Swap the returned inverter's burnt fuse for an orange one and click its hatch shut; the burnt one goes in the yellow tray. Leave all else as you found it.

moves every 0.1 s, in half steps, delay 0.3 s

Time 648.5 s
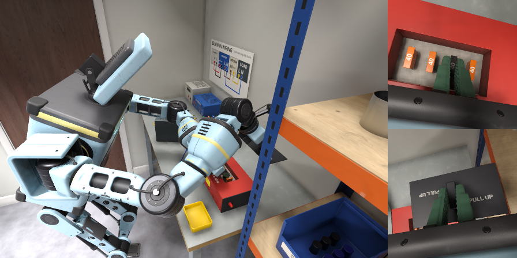C531 R564608392560576523535500406013e482604333 L541668419560576523536500407008e479619478

L500472500
L500454500
L498446500
L498458500
L500464500
L502476500
hold
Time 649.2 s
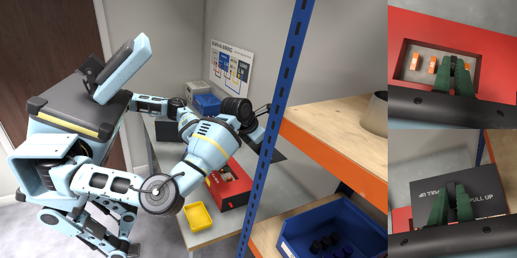C531 R564608392560576523535500406013e482604333 L541658419561576523536500407008e480614479

hold
hold
L495490493500510500500
L489482485500520500500
L472480469500528500500
L453488453500534500500
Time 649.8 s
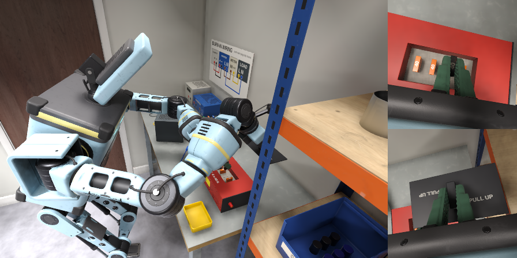C531 R564608392560576523535500406013e482605333 L541655419561576523535500406008e480612480

L436498436500534500500
L426508426500532500500
L422518419500532502500
L423524421500532502500e496508470
L427530422500534500500
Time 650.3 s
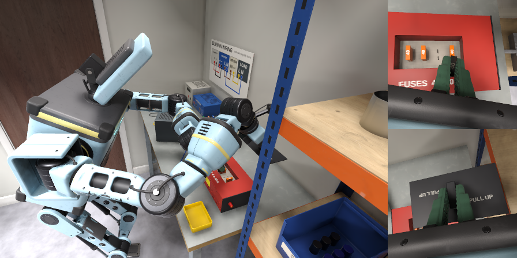C531 R564608392560576523535500406013e482604333 L529652407565576505507500400008e480611480

L435536424498536500500
L448544431498536500500
L458544439500534500500
L473538455500528500500
L484528470500518502500
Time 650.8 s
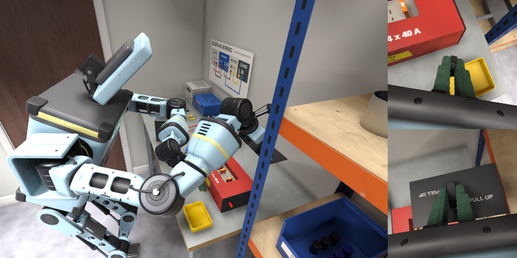C531 R564608392560576523535500406013e482604333 L509660385563576483475499403008e479616471

L493514486500510502500
L497504495
hold
hold
L509514498
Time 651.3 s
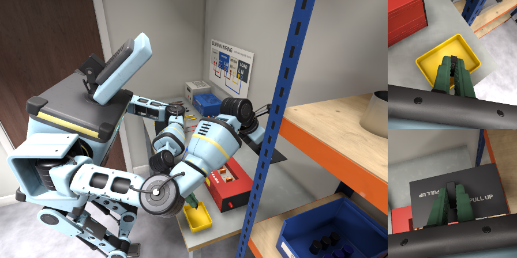C531 R564608392560576523535500406013e482604333 L504668376558576472457500410008e478619469

L515528495498498498500
L516538493
L514542493
L509540496
L504528499500500498514e497508495
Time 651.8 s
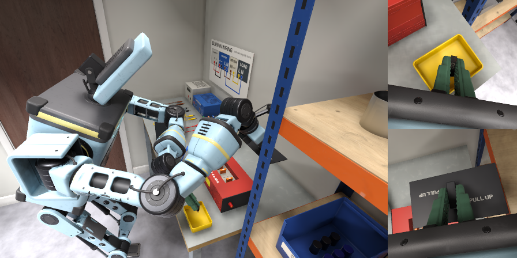C531 R564608392560576523535500406013e482604333 L507673375559576472458499409008e477622467

L500514500500500500513
hold
hold
hold
hold
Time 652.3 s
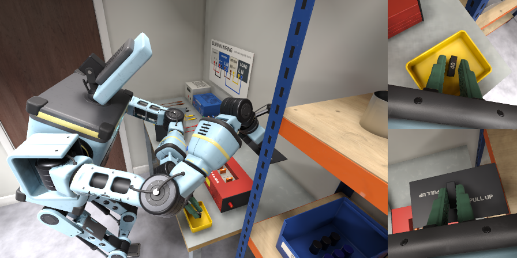C531 R564608392560576523535500406013e482604333 L508679375559576472458500409021e476625466

L500480500500498500500
L500456502500494500500
L501428504500486500500
L503410507502476500500
L502402517502468500500
L505406534500464498500
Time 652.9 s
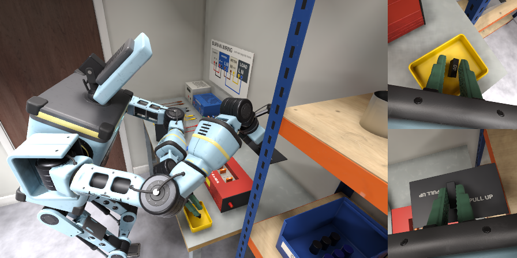C531 R564608392560576523535500406013e482604333 L508673375560576474461499408021e477620466

L508422555500464498500
L512440572500462500500
L517460590500462500500e510470545
L515478604502466500500e511458560
L516490610502466500500e508450572
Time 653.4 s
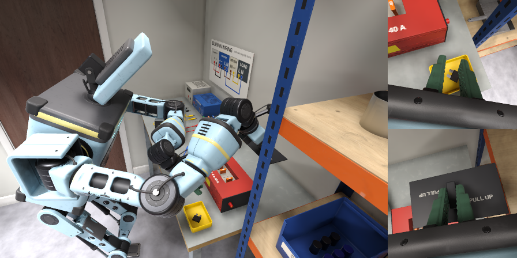C531 R564608392560576523535500406013e482604333 L509649385565575494491500400021e478610466

L518498613500466500500e505460571
L517502615500468500500e500462572
L516502612502470500500e496462571
L516500612502468500500e491456566
L514500612500468502500e488468569
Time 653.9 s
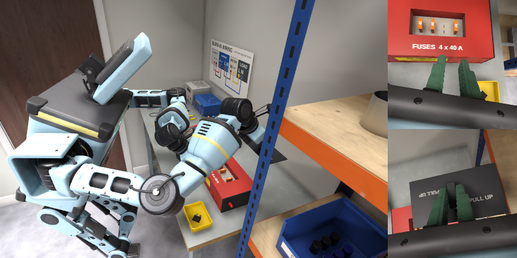C531 R564608392560576523535500406013e482604333 L513644410564575513521499402021e480601481

L514500612500468502500e487482569
L514502612502468500500e483476566
L514502610502470500500e482476564
L512500609500470500500
R500494500 L513496607500470500500
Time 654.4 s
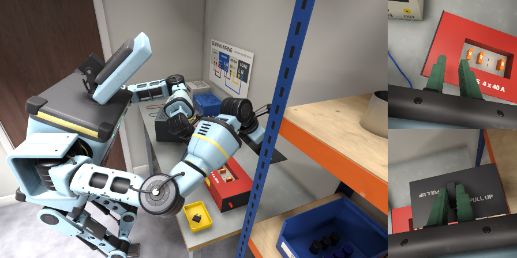C531 R564608392561576523535500406013e482604333 L518644444557576533551499414021e476590504

L514500610500468500500
L514502610500468500500
L513500607500470500500e474500552
L513500607502470500500
L513500607502470500500
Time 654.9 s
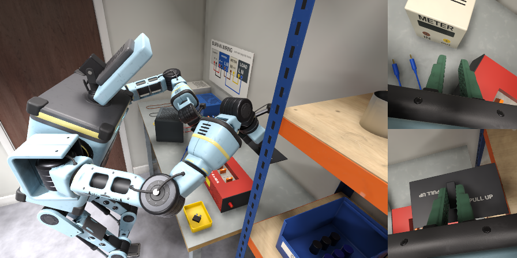C531 R564608392561576523535500406013e482605334 L521644472546576546572499430021e471590518

L510502609500468500500
L511500607500468500500
L513500607500470500500e476500532
L513500605500470500500
L511500607500468500500
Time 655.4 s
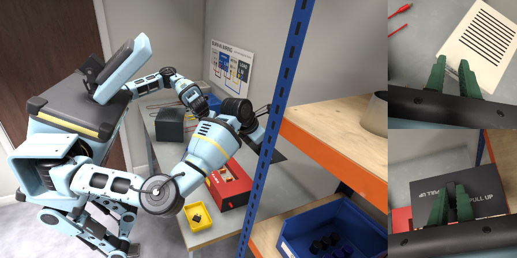C531 R564608392560576523535500406013e482604333 L525645505528576559590499457021e462592534

L509504605502470500500
L511510605502468500500
L510520603500468500500
L507534598500468498500
L506548592500466498500
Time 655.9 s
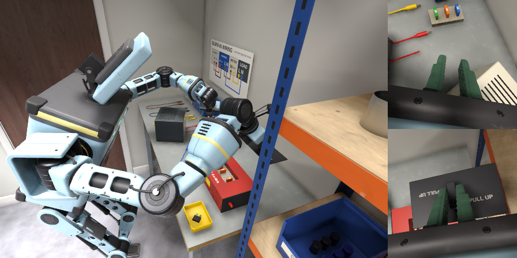C531 R564608392560576523535500406013e482604333 L528645532512576564598500482021e458593540

L504560581500466500500
L503564566500470500500
L500554547502478498500
L500540527502488498500
L502520511500494498500
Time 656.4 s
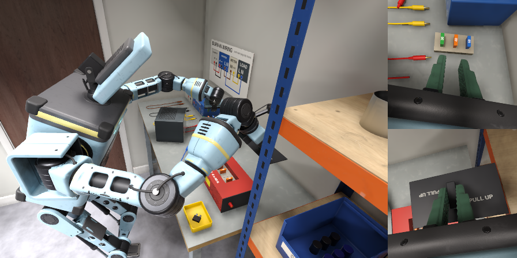C531 R564608392560576523535500406013e482604333 L530658560488576564598501518021e462604537

L502506502
hold
hold
L501512513
L503526525500502502500
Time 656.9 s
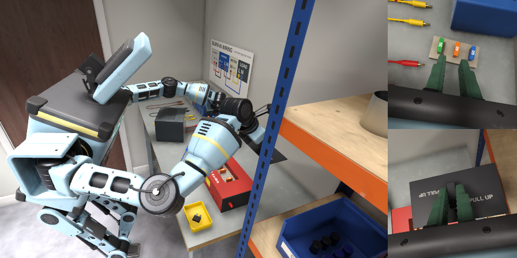C531 R564608392560576523535500406013e482604333 L530665565483576563596499527021e463607535

L502538535
L502542537502504500500
L499540533
L496534526
L496528520
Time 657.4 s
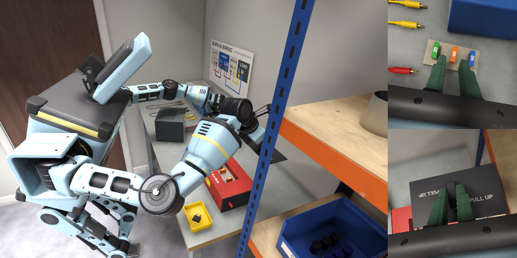C531 R564608392560576523535500406013e482604333 L530672573483575563597500525021e464612533

L497526514
L498514508
hold
hold
L500500500500500500479
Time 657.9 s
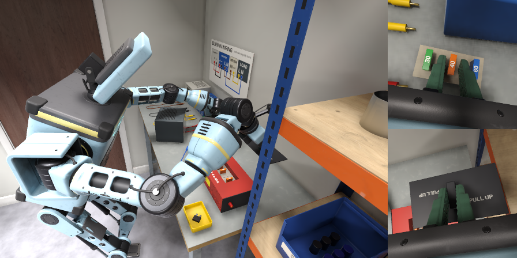C531 R564608392560576523535500406013e482604333 L529680577484575564597500524021e464617532

hold
L500500500
hold
hold
hold
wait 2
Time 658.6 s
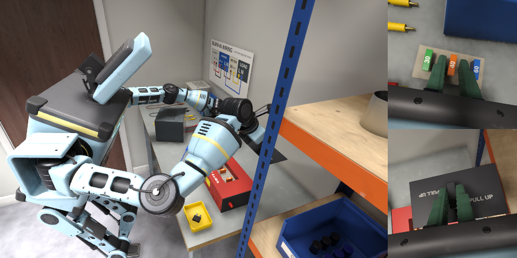C531 R564608392560576523535500406013e482604333 L529679577484575564597500524009e464617532

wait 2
L500482500
L500462500
L500448500
L500448500
L500466500
hold
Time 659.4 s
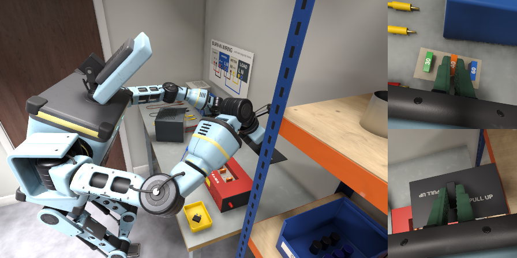C531 R564608392560576523535500406013e482604333 L529674577484575564597500524008e463612535

hold
hold
L500474500500506500500
L502444500500512500500e483458523
L503418497498516500500
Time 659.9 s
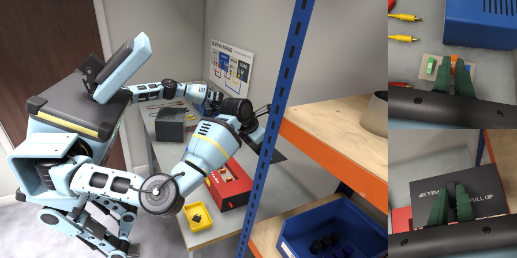C531 R564608392560576523535500406013e482604333 L529668577484575564597500524008e463610536

L503406486500520500500
L505406468500524500500
L506416448500528502500
L507438424500528502500
L509462408500526500500
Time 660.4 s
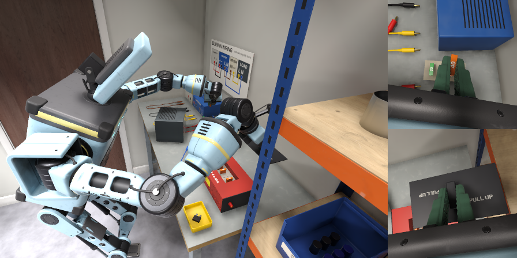C531 R564608392560576523535500406013e482604333 L530647574495575566600500507008e456597543

L508482399500524500500
L509494397500522500500
Re500502500 L507500395500520500500e517486479
L507502395500520502500
L507500395498520502500
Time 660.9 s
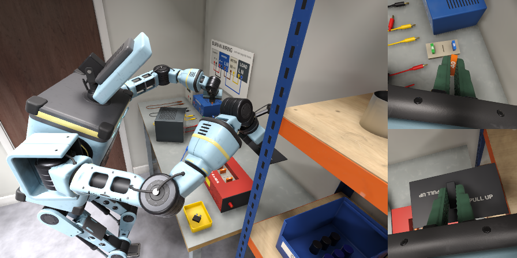C531 R564608392560576523535500406013e482604333 L532637549511575565598500483008e455592543

L508500393498522500500
L507500395500522500500
L507500395500520500500
L507502395500520500500e531490452
L507502395500522500500e529490451
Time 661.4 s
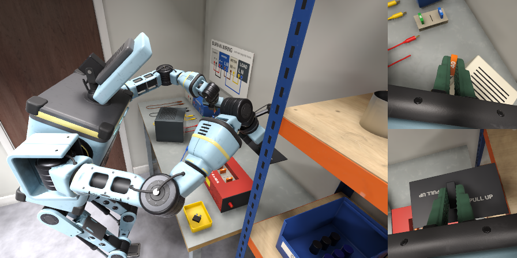C531 R564608392560576523535500406013e482604334 L534637520524575561593500463008e461589535

L508500393500522500500e528492449
L505500395500520502500
L505500395500520502500
L507500395498522500500
L507500395498522500500
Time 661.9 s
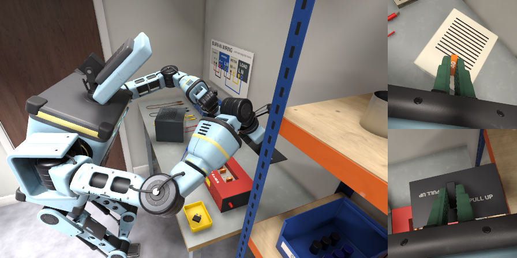C531 R564608392560576523535500406013e482604334 L536637490535575556584501446008e470587521

L507500395500520500500
L508500393500520500500e520498429
L506500393500522500500e514496427
L506500391500522498500e510498426
L506502393498522498500
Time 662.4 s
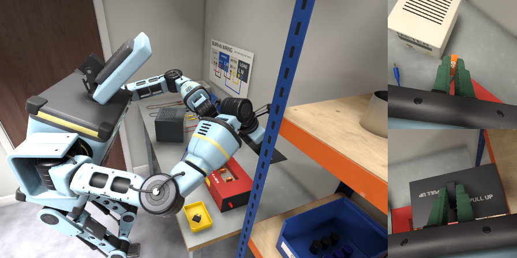C531 R564608392560576523535500406013e482604334 L538637461545575547572501430008e476588502

L506510393498524500500
L507520397500524500500
L507544407500526500500
L505566423500528500500
L503582449498528500500
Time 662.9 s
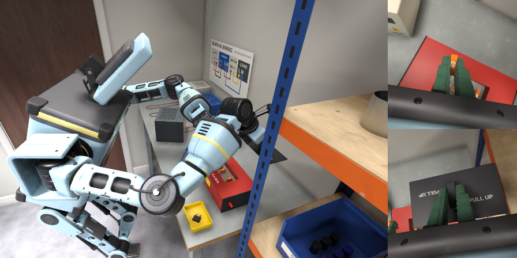C531 R564608392560576523535500406013e482605334 L539639434554575538557501418008e478589486

L502584474498524500500
L502568492
L500548498500504500500
L500532500
L500524500
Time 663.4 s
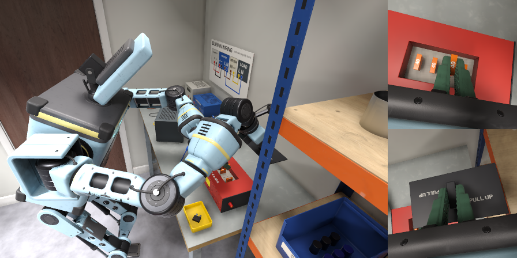C531 R564608392560576523535500406013e482605334 L540659419561576524536501407008e480601476

hold
L500504502
hold
hold
L502502500
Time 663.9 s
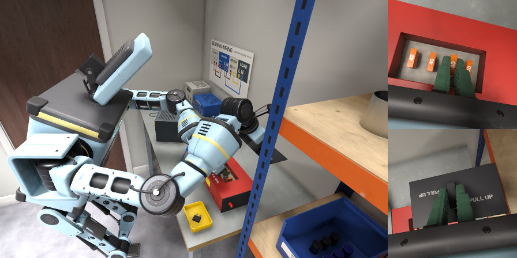C531 R564608392560576523535500406013e482605334 L540664419561576524536501407008e480604476

L502504502498500498500
L502508500
L502510500
L500512500
L498512500
hold
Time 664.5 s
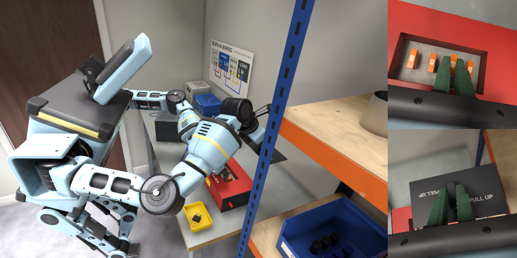C531 R564608392560576523535500406013e482605334 L541666419562575524536500407008e480605476

L498506500
hold
hold
L500512500
L500520500
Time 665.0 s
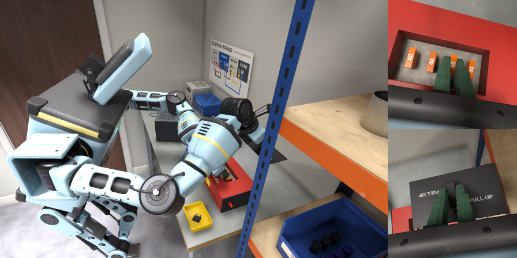C531 R564608392560576523535500406013e482605334 L541667419562575524536500407008e480606476

L500526500e500506492
L500530500e499508494
hold
L500524500
hold
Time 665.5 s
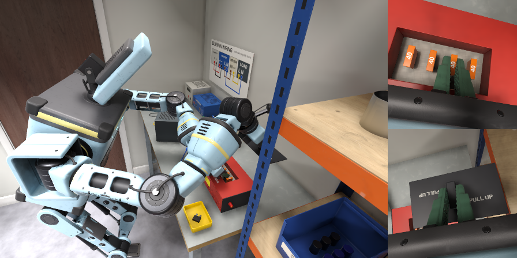C531 R564608392561576523535500406013e482605334 L541669419563574524536500407008e480606475

hold
L500510500
L500498500
L500496500
hold
hold
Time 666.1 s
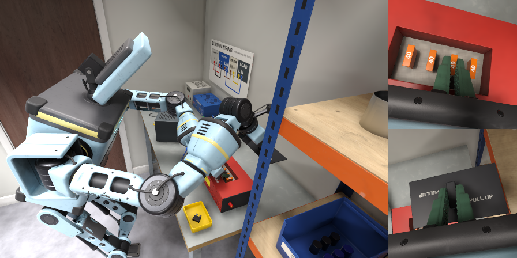C531 R564608392560576523535500406013e482605334 L541669419562574524536500407008e480606475

hold
L500496500500500500514
L500496500500500500508
hold
hold
